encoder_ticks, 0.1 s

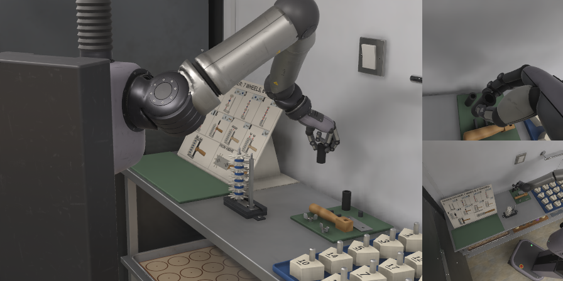R joints 142 40 16 111 71 59 -32, 530 -307 173, 35 7 -94, 21 -98 0, 15, tips 13 25 104, 20 52 105, 6 53 105, -9 36 46. Torso joints 780. Base. Camera -939 -747 593, 86 44 -26, 45 -89 0
3664,2505,2227,3305,2855,2724,1690,15,13,25,104,20,52,105,6,53,105,-9,36,46,780,0,0,2048

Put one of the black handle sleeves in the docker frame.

3737,2464,2289,3406,2920,2786,1699,1,14,35,101,20,48,105,5,48,103,-9,36,47,780,0,0,2048
